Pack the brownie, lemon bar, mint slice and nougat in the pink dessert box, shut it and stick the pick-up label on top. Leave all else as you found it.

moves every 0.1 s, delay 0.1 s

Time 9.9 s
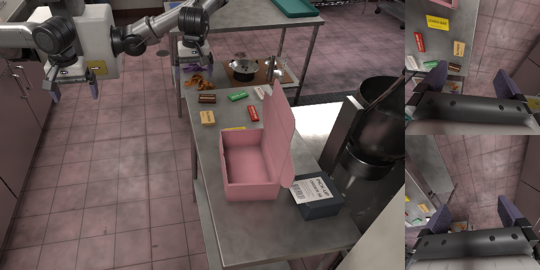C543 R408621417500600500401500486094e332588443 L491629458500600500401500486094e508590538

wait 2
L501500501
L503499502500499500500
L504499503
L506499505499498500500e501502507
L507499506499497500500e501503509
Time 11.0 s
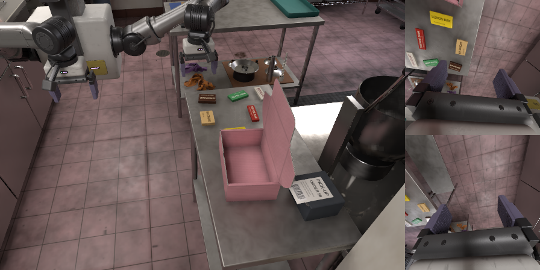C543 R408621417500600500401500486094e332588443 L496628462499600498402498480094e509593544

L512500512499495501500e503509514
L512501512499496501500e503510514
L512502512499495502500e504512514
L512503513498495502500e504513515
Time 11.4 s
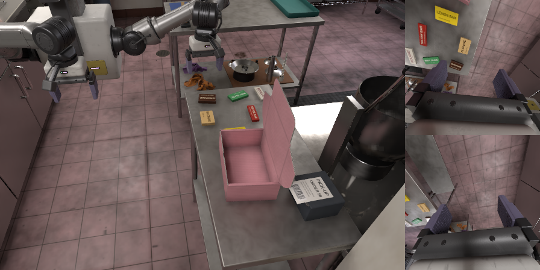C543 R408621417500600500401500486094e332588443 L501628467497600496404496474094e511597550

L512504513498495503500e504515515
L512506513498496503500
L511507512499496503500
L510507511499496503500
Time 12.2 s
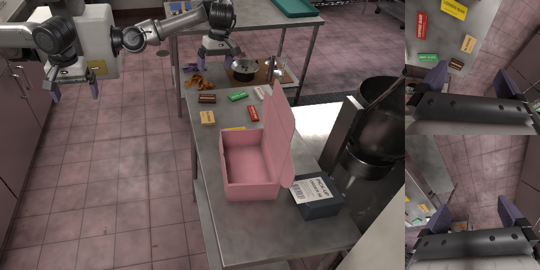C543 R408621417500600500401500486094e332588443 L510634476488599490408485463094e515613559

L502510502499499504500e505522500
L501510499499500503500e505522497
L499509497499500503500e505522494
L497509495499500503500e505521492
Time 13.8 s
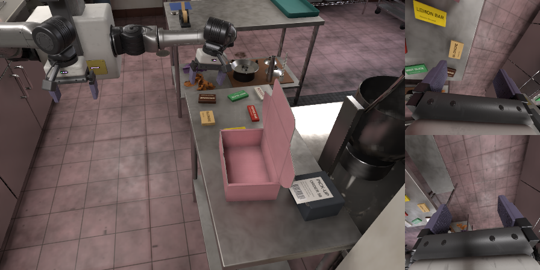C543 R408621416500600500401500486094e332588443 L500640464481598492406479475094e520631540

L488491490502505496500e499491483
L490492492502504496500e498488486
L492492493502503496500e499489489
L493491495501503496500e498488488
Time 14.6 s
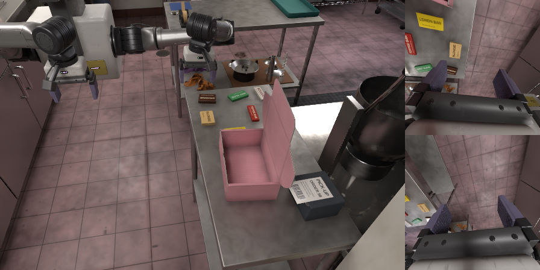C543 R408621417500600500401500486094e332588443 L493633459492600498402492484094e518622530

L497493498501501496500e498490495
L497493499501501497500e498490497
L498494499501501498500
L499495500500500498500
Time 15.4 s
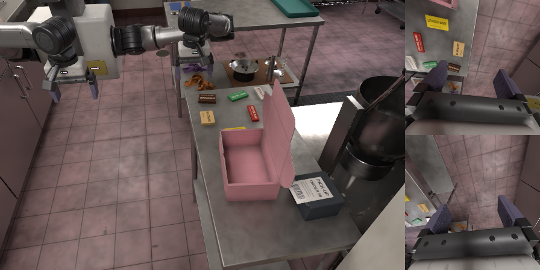C543 R408621417500600500401500486094e332588444 L491629458499600500401499485094e517617528

hold
hold
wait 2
R502500501501501498500
R504500503502503496500
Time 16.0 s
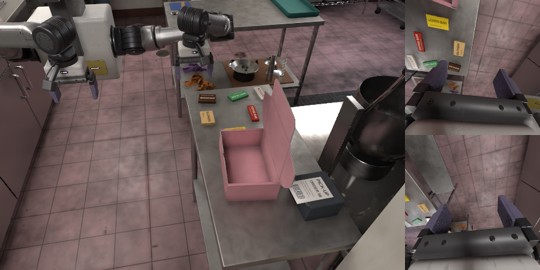C543 R408621417500600500401500486094e332588443 L491628458500600500401500485094e517617527

R506499505504505494500e496499499
R509498508506507492500e495498500
R511497510507509489500e493498499
R513496512509511487500e491499498
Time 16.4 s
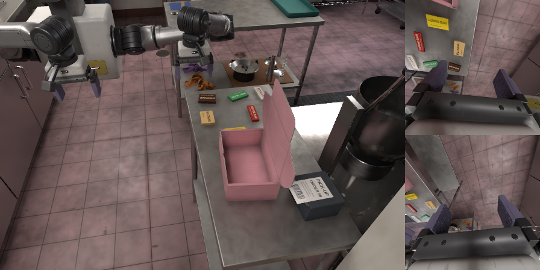C543 R412621419510599506401511494094e330588443 L491628458500600500401500485094e517617527

R515492514512513485500e490498498
R517489516515515484500e489498498
R519485516518518483500e487499498
R519481517521520482500e486499497
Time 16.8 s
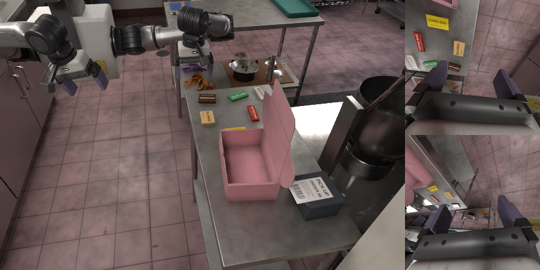C543 R418617425533592519406530517094e326587442 L491628458500600500401500485094e517617527

R519476516525522482500e484499498
R518471515529525482500e483499498
R517465512533526483500e482499498
R514460508537527483500e481499498
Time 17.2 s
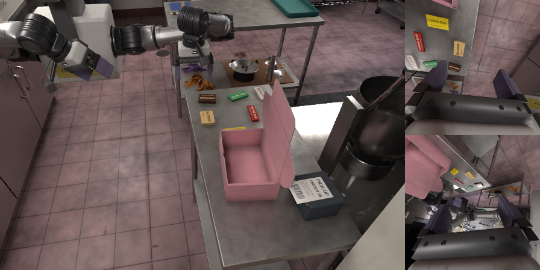C543 R426607431564570533428538559094e319586442 L491629458500600500401500485094e517617527

R511457502542528484500e479500498
R507455495546529485500e478500499
R502454488550529486500e478499499
R497456481553529487500e477500500
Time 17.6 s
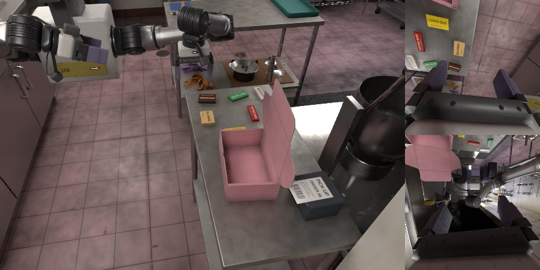C543 R430589431589532532466501594094e311586442 L491628458500600500401500485094e517617527

R492461473556528487500e477501500
R486467466558527487500
R481476460560527488500
R475486457562526488500
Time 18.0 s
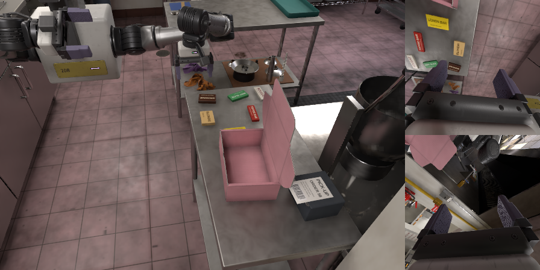C543 R426574419600498504495433574094e301586442 L491628458500600500401500485094e517617527

R471497456563526488500
R466509458563526488500
R463520462562526489500
R459530467561527490500
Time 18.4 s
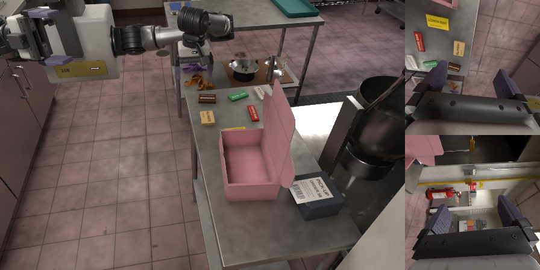C543 R413574402592496462493400495094e291587443 L491628458500600500401500485094e517617527

R457538475559528491500
R456545485557529492500
R455549495554529494500
R454550504550529496500
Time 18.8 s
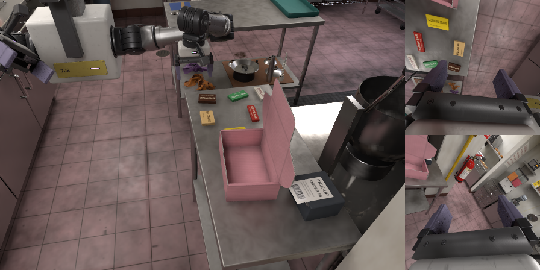C543 R395590394572528437464437431094e282588445 L491628458500600500401500485094e517617527

R454549512547529498500
R455548520544529500500
R456543527541528503500
R457538531537526505500
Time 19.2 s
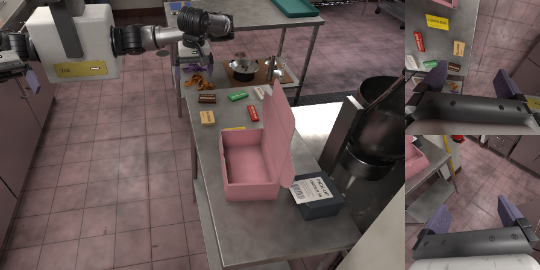C543 R376610400548567443432488428094e275590447 L491628458500600500401500485094e517617527

R459532534533524507500
R462527535530523508500
R465521535527521509500
R468516533523518510500e490502504
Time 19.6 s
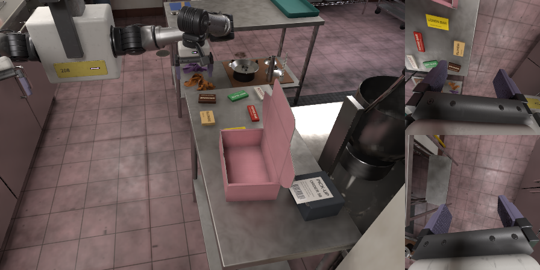C543 R360623414525591468411509455094e269590450 L491628458500600500401500485094e517617527

R471512530519515510500e491503503
R474509526516513509500e492504502
R478506522513510508500
R483504518511508507500
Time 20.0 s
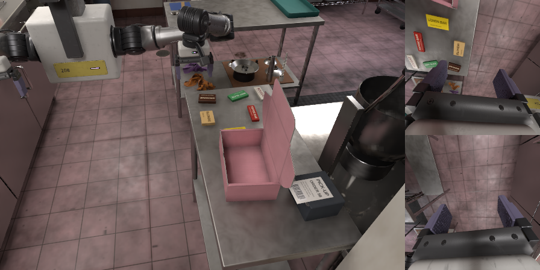C543 R348628427509599489403506477094e265592451 L491628458500600500401500485094e517617527

R488502514508506506500
R491501510506504504500
R495501505503502503500
R498500502
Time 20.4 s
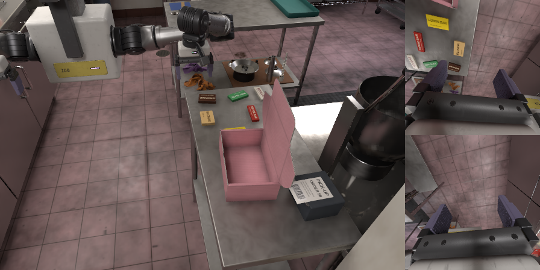C543 R343629432501600500401501485094e264591452 L491628458500600500401500485094e517617527

hold
hold
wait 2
B503500505
B507500512
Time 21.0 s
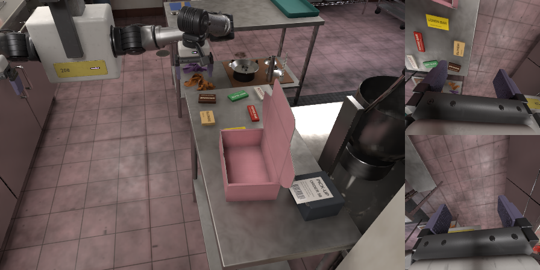C543 R343628432500600500401500485094e265591451 L491628458500600500401500485094e517617528

B512500521
B517500529
B523500538
B528500545
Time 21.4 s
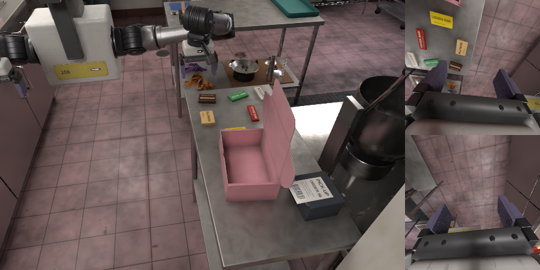C543 R351629426500600500402500479094e273591437 L497629461500600500402500479094e519617533

B533498552
B538496559
B543495566
R500500499 B547492571
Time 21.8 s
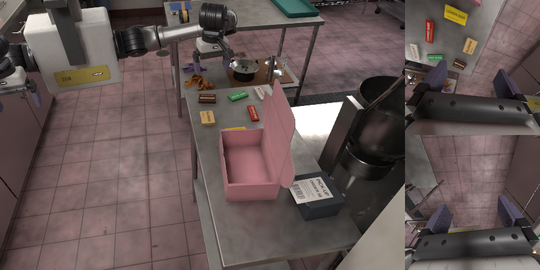C543 R370629411500600500407500464094e292591408 L509629468500600500407500464094e520617543

B551488576
B554485579
B556482583
B557477585
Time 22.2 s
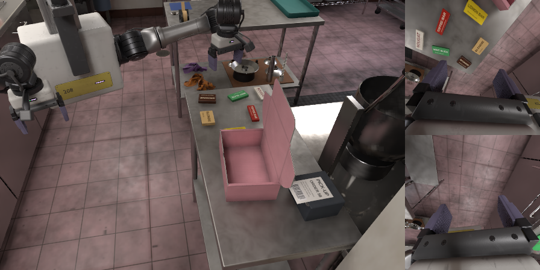C543 R398629392500600500417500445094e323591371 L521629478500600500417500444094e514617553

B557472587
B556469588
B554466588
B551463587
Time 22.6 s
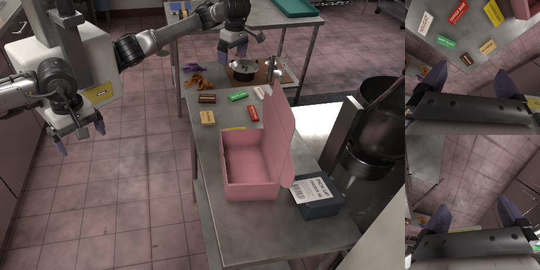C543 R428628375500600500433500426094e360591337 L526629490500600500433500426094e500617561

B547460586
B543459583
B538459579
B533460575
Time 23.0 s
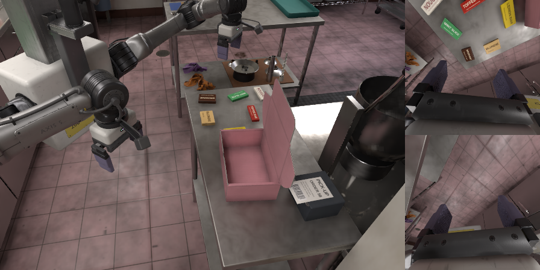C543 R454628366500600500453500412094e396591312 L522629500500600500453500412094e479617563

B528461571
B524464565
B520467559
B515471552
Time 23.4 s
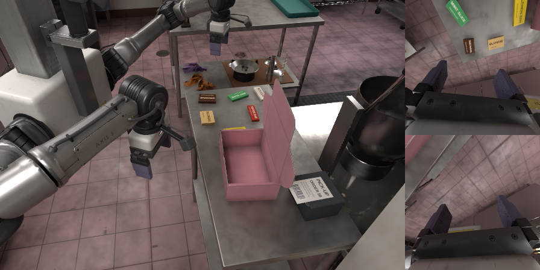C543 R473629363500600500471500404094e424591299 L512629508500600500472500404094e458617561

B512475544
B509479537
B506483528
B504488520
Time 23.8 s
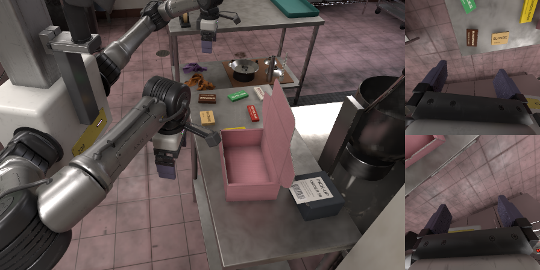C543 R482628363500600500483500401094e440591294 L504628512500600500483500401094e444617558

B503493512
hold
hold
hold
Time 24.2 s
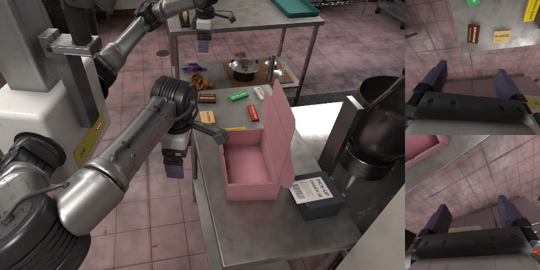C543 R484628363500600500486500401094e443591293 L501628513500600500486500401094e442617557

hold
hold
L501510500500499500474
L501523500
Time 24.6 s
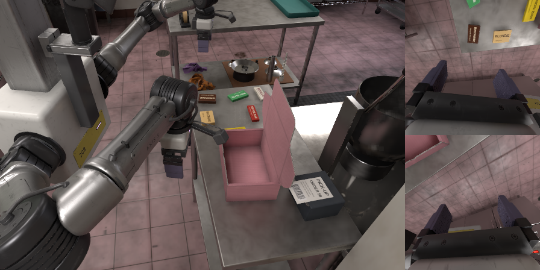C543 R484629363500600500486500401094e443591293 L501629513500600500486500401094e442617558

L502541499500498501500
L503554498500497501500
L503561498500497501500
L503562499500497501500
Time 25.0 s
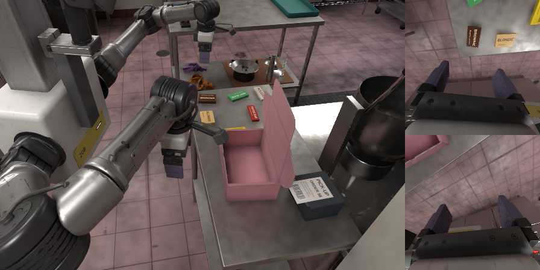C543 R484629363500600500486500401094e443591293 L502647512499600500490500401078e440624560

L503559499500497501500
L503553498500497501500
L502539499500497501500
L501524499e501500499
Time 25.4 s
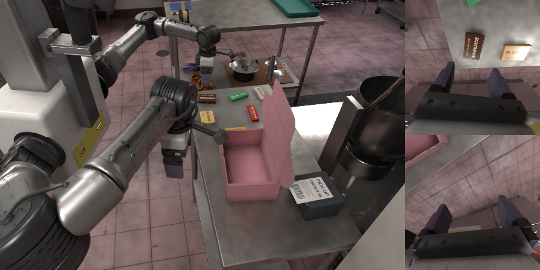C543 R484629363500600500486500401094e443591293 L503670512497600500494500400068e439629560

L501511500
hold
hold
hold
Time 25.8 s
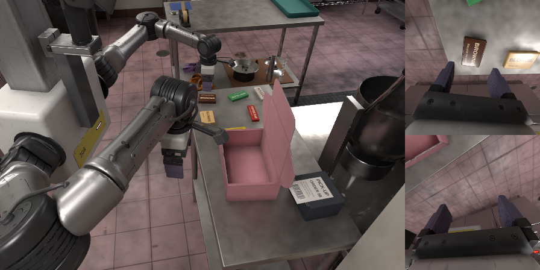C543 R484629363500600500486500401094e443591293 L504674512496600500495500400068e439629560

L501508500
L502517500
L504529499
L505536499500500500497
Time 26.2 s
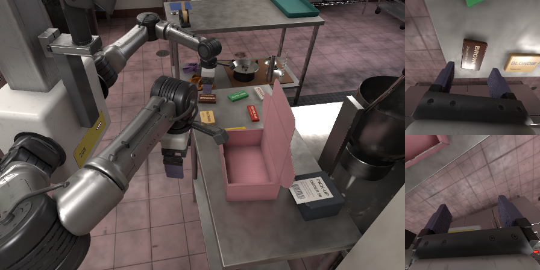C543 R484629363500600500486500401094e443591293 L505681512496600500495500400068e440630560

L503535499
L501527500
L500518500
L500511500500500500497
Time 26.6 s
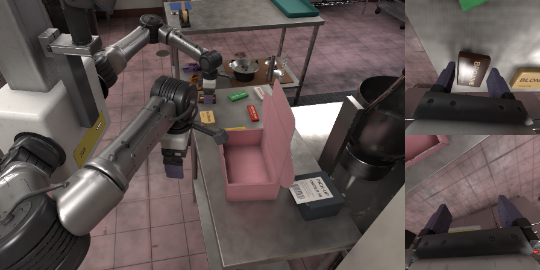C543 R484629363500600500486500401094e443591293 L505692512496600500495500400065e442632559

L500505500
hold
hold
L500500500500500500497
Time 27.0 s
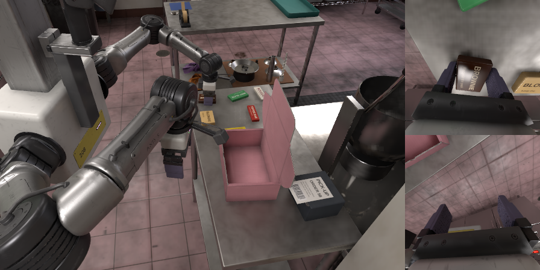C543 R484629363500600500486500401094e443591293 L505694512496600500495500400062e442632559

hold
L500500500500500500497
hold
L500500500500500500497
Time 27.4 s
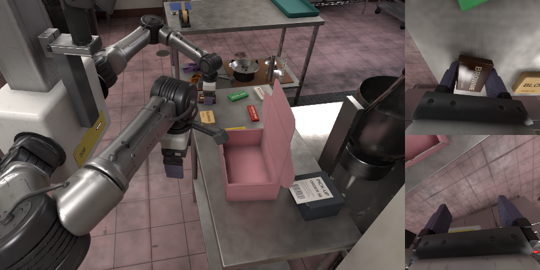C543 R484629363500600500486500401094e443591293 L505694512496600500495500400055e442632559

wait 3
L500491500
L500481500
L500466500
L501456499500501500500
